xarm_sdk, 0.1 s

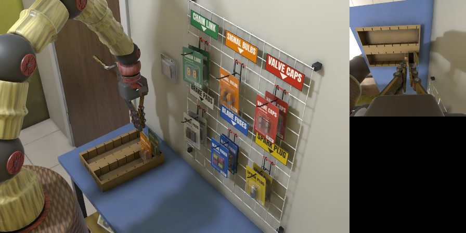R 495 367 174, 3 -19 -98, 98 20 0, 6. Base. Camera 133 -851 1249, 29 71 -64, 92 -39 -1
arm.set_servo_cartesian([495.1, 367.3, 174.1, -179.8, 10.9, 101.5])
arm.set_gripper_position(38)
base.move(0.0, 0.0, 0.0)

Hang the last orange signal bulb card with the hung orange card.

arm.set_servo_cartesian([500.1, 372.2, 170.1, -180.3, 10.4, 101.4])
arm.set_gripper_position(51)
base.move(0.3, -0.1, 0.0)
